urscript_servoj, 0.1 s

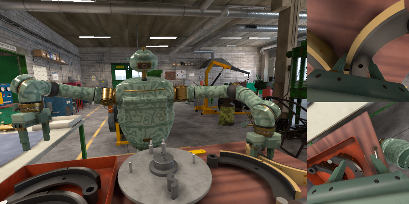R joints 140 66 -120 97 -113 111 -91, 510 -413 153, -1 -1 -100, -99 14 1, 74. L joints 115 70 -113 88 -114 93 -10, 517 475 17, -1 1 -100, -2 100 1, 58. Torso joints 201. Base. Camera 1040 13 358, -99 4 -14, 5 100 -4
servoj([2.4399, 1.1584, -2.0954, 1.6925, -1.9728, 1.9450, -1.5884]) # right
rq_move(83) # right
servoj([2.0054, 1.2301, -1.9675, 1.5422, -1.9904, 1.6184, -0.1692]) # left
rq_move(121) # left
set_torso([0.201])
set_base([0.000, 0.000, 0.0000])

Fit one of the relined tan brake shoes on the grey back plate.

servoj([2.4424, 1.1635, -2.0961, 1.6960, -1.9744, 1.9460, -1.5898]) # right
servoj([2.0326, 1.2364, -1.9646, 1.5534, -2.0023, 1.6551, -0.1802]) # left
rq_move(145) # left
set_base([0.000, 0.000, -0.0005])
